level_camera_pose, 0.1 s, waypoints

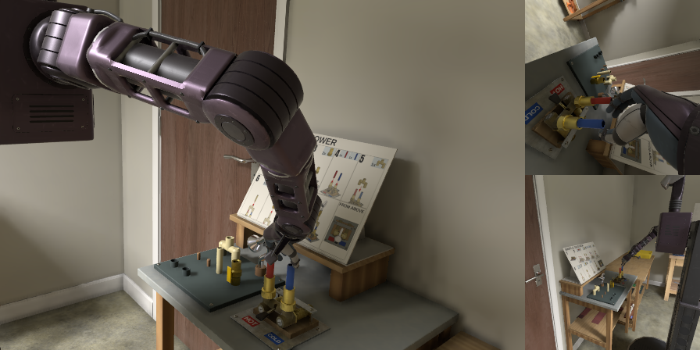R 71 357 802, 39 84 39, -60 -9 79, 28, tips 13 19 105, 20 60 105, 5 60 105, -8 34 55, -18 33 49. Base. Camera 513, 1 23 97, 100 -6 0
R518589450539584539440491579028t500500500i500500500m500500500r500500500l500500500 B500500500

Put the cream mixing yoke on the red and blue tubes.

R517587452539584539440491579035t500496500i500504500m500504500r500500499
